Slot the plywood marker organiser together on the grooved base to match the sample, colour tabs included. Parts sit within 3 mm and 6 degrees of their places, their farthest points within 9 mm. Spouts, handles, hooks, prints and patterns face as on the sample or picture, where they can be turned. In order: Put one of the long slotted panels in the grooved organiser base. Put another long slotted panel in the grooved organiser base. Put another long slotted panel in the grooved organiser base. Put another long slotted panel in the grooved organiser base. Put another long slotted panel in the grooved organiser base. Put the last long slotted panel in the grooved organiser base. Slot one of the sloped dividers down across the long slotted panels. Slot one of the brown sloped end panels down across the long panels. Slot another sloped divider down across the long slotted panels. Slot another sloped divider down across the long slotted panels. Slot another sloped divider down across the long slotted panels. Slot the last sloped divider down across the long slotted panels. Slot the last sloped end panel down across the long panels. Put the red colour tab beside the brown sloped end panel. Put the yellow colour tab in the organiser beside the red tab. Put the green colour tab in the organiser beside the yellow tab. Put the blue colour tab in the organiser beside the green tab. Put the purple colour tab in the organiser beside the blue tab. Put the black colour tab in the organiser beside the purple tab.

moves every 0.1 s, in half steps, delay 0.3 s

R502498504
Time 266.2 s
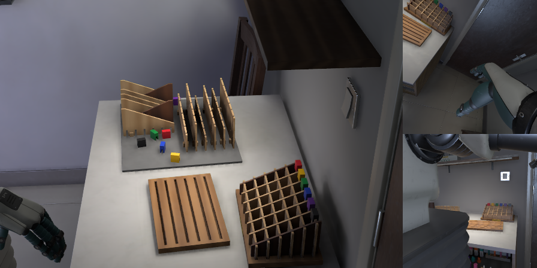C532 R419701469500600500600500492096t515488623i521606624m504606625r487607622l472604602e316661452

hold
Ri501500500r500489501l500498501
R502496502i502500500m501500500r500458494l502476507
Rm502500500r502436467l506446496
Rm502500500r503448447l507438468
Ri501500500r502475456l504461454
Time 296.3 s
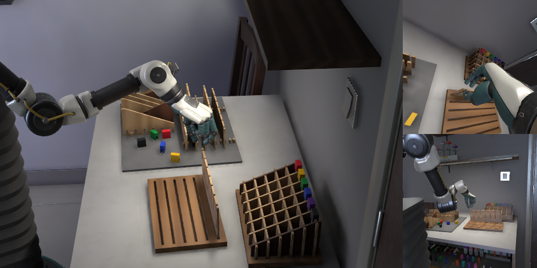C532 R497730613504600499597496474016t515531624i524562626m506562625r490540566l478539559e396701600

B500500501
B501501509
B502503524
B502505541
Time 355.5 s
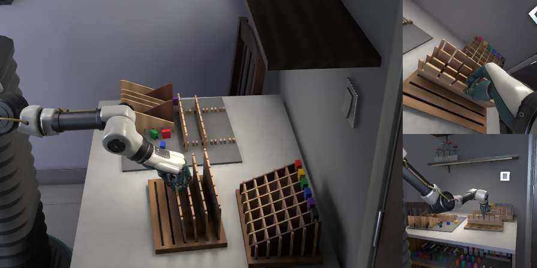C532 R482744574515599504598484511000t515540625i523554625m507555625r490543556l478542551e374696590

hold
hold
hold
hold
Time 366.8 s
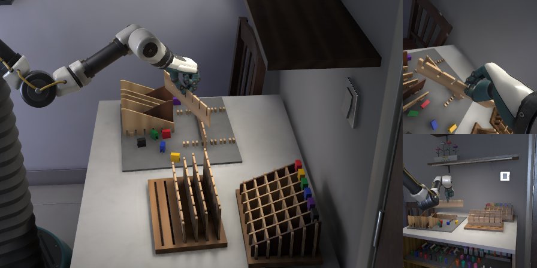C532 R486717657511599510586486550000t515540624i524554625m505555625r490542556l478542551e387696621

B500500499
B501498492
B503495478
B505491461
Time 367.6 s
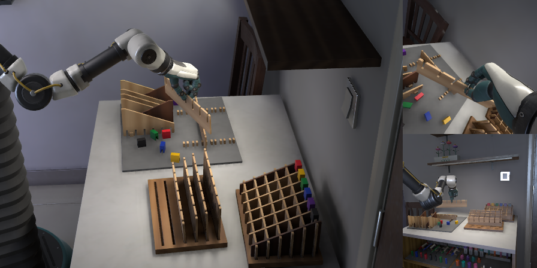C532 R487717641511599509589486543000t515540624i524554625m505555625r490542556l478542551e385696611

B507484430
B507486437
B506489447
B505492460
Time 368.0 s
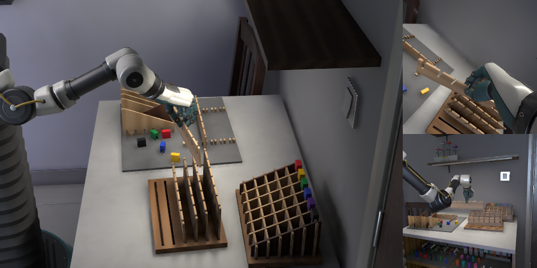C532 R484717601513599507596486524000t515540624i524554625m505555625r490542556l478542551e377696592

Rt500516494 B503495475
hold
R498494504498500500500
hold
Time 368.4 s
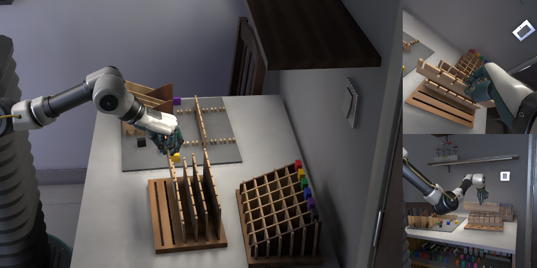C532 R476717574514599505598486510000t515540624i524554625m505555625r490542556l478542551e370696582

hold
hold
hold
hold
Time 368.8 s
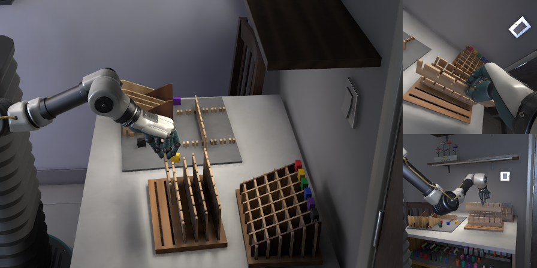C532 R475717573514599504599486510000t515540624i523554625m505555625r490542556l478542551e370696582

hold
hold
hold
R496518502500502496500
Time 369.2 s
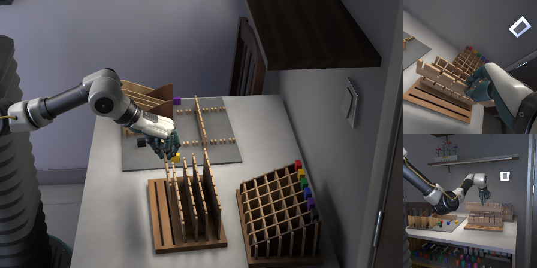C532 R475717573514599504599486510000t515540624i523554625m505555625r490542556l478542551e370696582

R494544500500504492500
R494570500
R496582502500502496500
R498588502
R498580502500500498500
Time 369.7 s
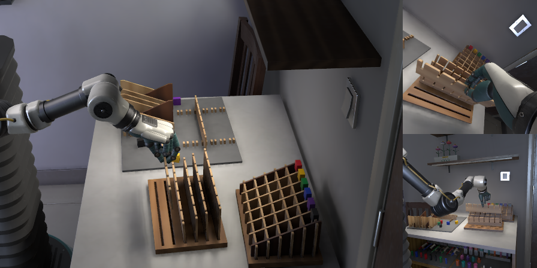C532 R475723573517598504598483508000t514540624i523554625m505555625r490542556l478542551e367699583

R498562502
R498540502
R498516502
hold
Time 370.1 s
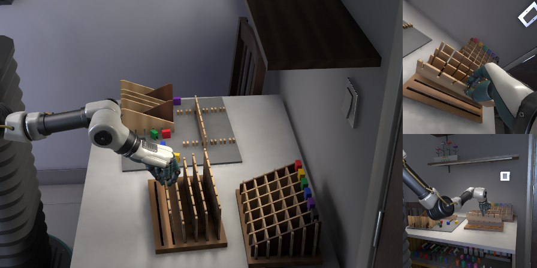C532 R475742573518598504598482508000t514540624i523554625m505555625r490542556l478542551e365701587

R496496502
hold
hold
hold
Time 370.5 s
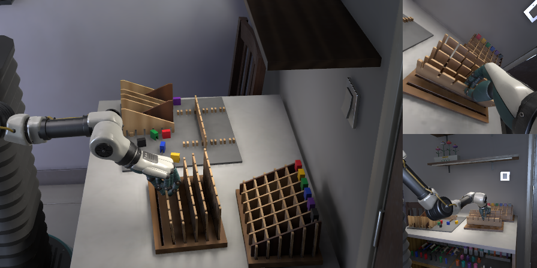C532 R475746573518598504598482508000t514540624i523554625m505555625r490542556l478542551e365701587

hold
R498500502
R498506502
R498506502
R498504502
R498502502
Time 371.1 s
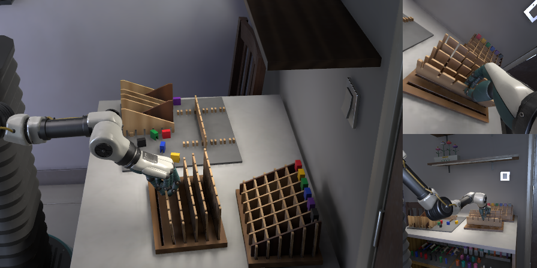C532 R475746573518598504598482508000t514540624i523554625m505555625r490542556l478542551e365701588

hold
R498500502t500515494m500491495
hold
hold
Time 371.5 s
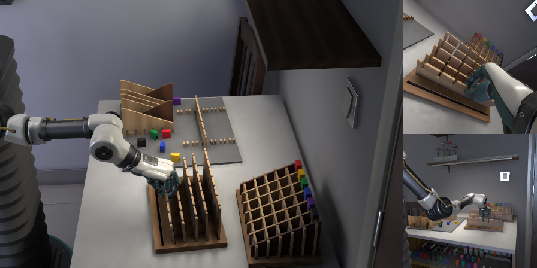C532 R475748573518598504598481508000t514540624i523554625m505555625r490542556l478542551e365701588

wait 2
R498504496506500494500t501522491i498490495m499488494
R500510492510500490500t501523490i498489495
R500510492507500486500
R498510492501502486500t501523490
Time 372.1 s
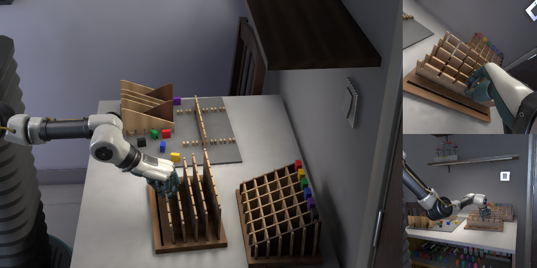C532 R475748573519598505598481508000t514539624i523554625m506554625r490542556l478542551e365701587

R496512498499502484500
R496516502497502482500
R494520502495500482500m500487493
R494522504493500484500
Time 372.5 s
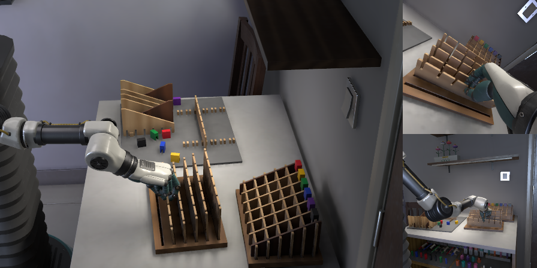C532 R476749572529595509595471506000t515540624i525554625m505555625r490542556l478542551e362703586

R496522504494500490500
R498520504
Rt500521491m497486492
hold
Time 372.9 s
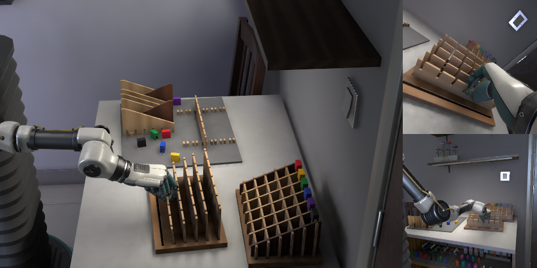C532 R475751572540591505591460507000t515541623i525554625m508555625r490542556l478542551e358705587

hold
R500514500t501519492i496487494m502484491
hold
hold
